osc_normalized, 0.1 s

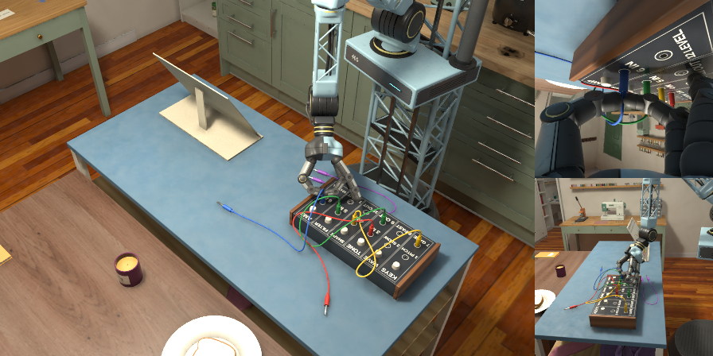R 567 304 100, 40 60 -69, -83 56 1, 0, tips 0 -14 156, 30 99 175, 0 9 160, -30 99 175. Base. Camera 1332 1197 1325, -38 -60 -70, -84 54 0

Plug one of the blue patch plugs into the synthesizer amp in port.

[0.000, 0.000, 0.015, 0.000, 0.000, 0.000, 1.00, 0.000, -0.011, 0.005, 0.000, 0.000, 0.000, 0.000, 0.015, 0.012, 0.000, 0.007, -0.007, 0.000, 0.000, 0.000]
